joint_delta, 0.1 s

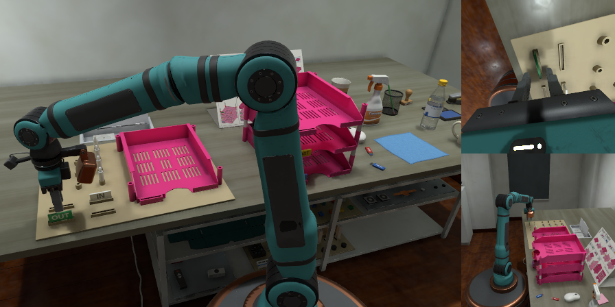R joints -56 7 106 0 67 151, 425 529 77, 0 -1 -100, 99 -10 0, 32. Camera -483 514 734, 75 -41 -52, -46 -89 4

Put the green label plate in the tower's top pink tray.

R499507502505489508500
